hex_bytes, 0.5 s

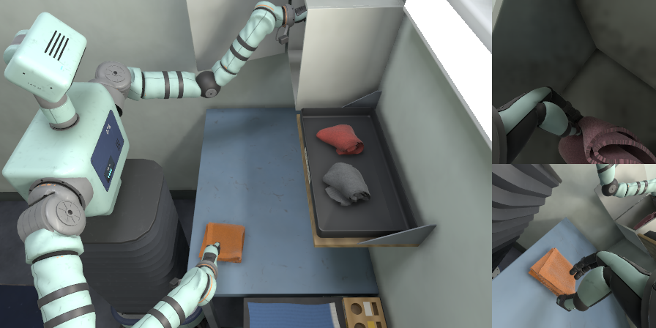R -125 970 413, 4 98 20, 19 -21 96, 40, tips 13 13 104, 17 65 105, 4 66 105. L 238 520 983, 76 64 15, -62 77 -13, 0, tips 3 -28 105, 18 -38 104, 4 -44 108. Base. Camera 1072, -2 77 63, 100 2 0

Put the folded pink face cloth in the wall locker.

80080080080080080080F80080080080080080080080080086169F9D38187D27E3FF1800800800800800800800800800800800800
